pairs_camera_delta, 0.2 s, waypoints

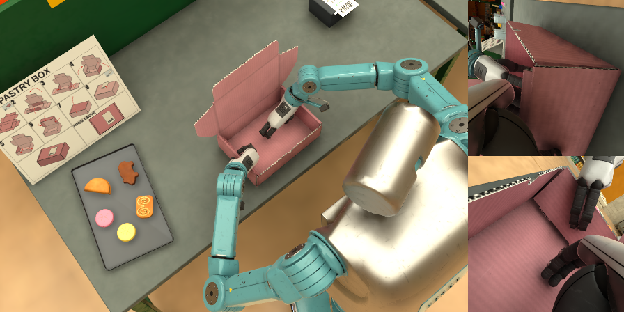R 138 -89 1684, -4 30 95, -78 59 -22, 60, tips 14 9 124, 20 84 125, 5 83 125. L 13 4 1616, -34 -13 93, -77 61 -20, 15, tips 12 -32 122, 21 -63 124, 4 -60 123. Base. Camera 1527, -6 -40 -91

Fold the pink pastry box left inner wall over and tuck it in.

R: position x=+5 y=+5 z=+13 rotation rx=-0.2 ry=+0.6 rz=-0.6 grip=-2 thumb thumb_x=+1 thumb_y=+2 thumb_z=+0 index index_x=+1 index_y=-1 index_z=+1 middle middle_x=+0 middle_y=+0 middle_z=+0 | L: position x=+0 y=+3 z=+10 rotation rx=+0.0 ry=-0.5 rz=+0.2 grip=-14 thumb thumb_x=+8 thumb_y=-26 thumb_z=-9 index index_x=-1 index_y=+18 index_z=-6 middle middle_x=+0 middle_y=+8 middle_z=-2 | base forward=+0 left=+0 turn_left=+0.0
